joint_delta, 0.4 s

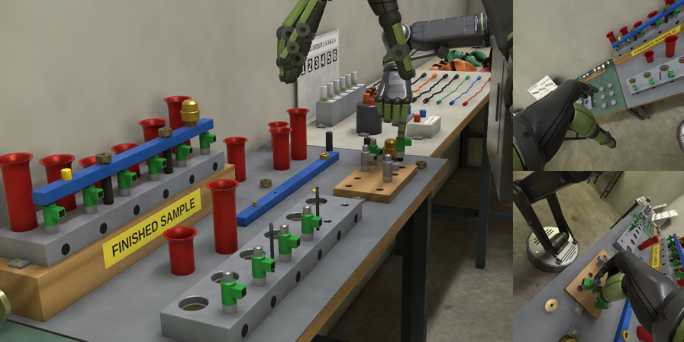R joints 78 104 -85 99 129 -88 -98, 257 -471 106, 0 0 -100, -1 100 0, 1, tips 15 36 124, 16 60 125, 6 44 67, -9 40 60, -21 40 54. L joints 123 85 -58 118 103 -114 35, 280 381 397, 0 0 -100, -100 0 0, 96, tips 15 12 123, 21 -106 124, 4 -106 125, -13 -107 122, -28 -104 102. Torso joints 415. Base. Camera 197 1100 519, 24 -92 -30, -97 -24 -4

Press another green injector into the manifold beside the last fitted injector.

R520427586584494540723499t501513496i502487496m500500496r499501497l500502497 B500500500
